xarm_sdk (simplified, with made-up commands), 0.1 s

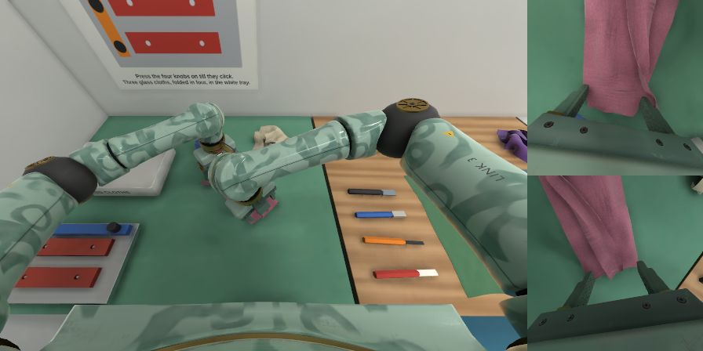R 379 7 839, 17 -20 -96, 64 -72 26, 75. L 519 139 814, -1 0 -100, -65 76 0, 90. Base. Head 0 55. Camera 168 0 1291, 57 0 -82, 0 -100 0
right.set_servo_cartesian([379.0, 7.4, 838.7, 164.6, 0.4, 41.2])
right.set_gripper_position(581)
left.set_servo_cartesian([518.5, 138.7, 813.7, 179.7, -0.4, -139.4])
left.set_gripper_position(695)
base.move(0.0, 0.0, 0.0)
head.move(-0.1, 55.0)

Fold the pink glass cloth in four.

right.set_servo_cartesian([381.9, 9.2, 849.8, 170.8, 0.4, 41.2])
left.set_servo_cartesian([518.1, 139.0, 812.3, 179.6, -0.4, -139.4])
left.set_gripper_position(696)
base.move(0.2, 0.0, 0.0)
head.move(-0.2, 55.1)
